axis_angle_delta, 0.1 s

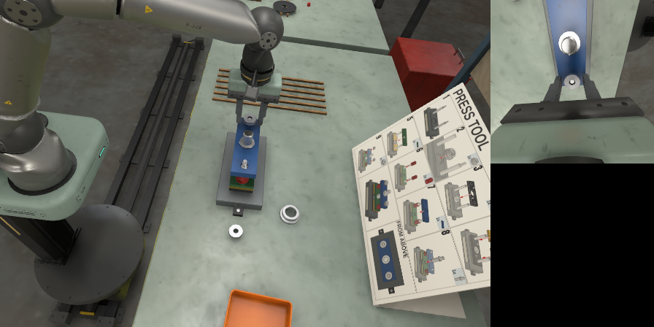R 570 93 130, 0 0 -100, -100 -3 0, 41. Base. Camera 558 -448 649, 2 61 -79, 99 9 9

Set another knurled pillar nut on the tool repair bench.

position: 0.0 0.0 0.1; rotation: 0.00 0.00 -1.00 29.5
base: 0.0 0.0 0.0
